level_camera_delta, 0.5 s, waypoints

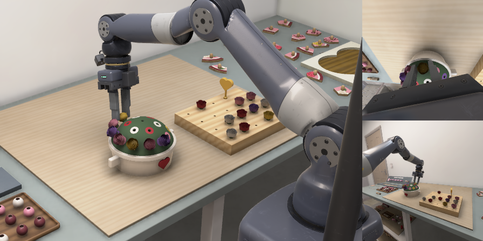R -130 770 1371, 7 95 -29, 56 20 80, 31. Base. Camera 881, 2 50 87, 100 -3 0

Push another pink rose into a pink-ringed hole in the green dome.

R517469544510500509509 B500500500
